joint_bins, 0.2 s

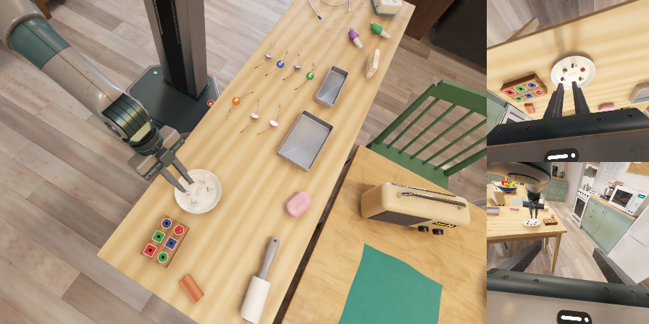R joints 37 27 -22 137 -119 77 3, 546 -32 275, 46 80 -39, 88 -48 7, 128. L joints 96 -23 112 109 90 42 -2, 545 528 83, 3 46 -89, -99 12 3, 21. Torso joints 686. Camera 700 726 802, -38 -12 -92, -50 86 10

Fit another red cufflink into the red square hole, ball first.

128 128 128 128 128 128 128 255 144 129 164 142 129 81 139 41 128
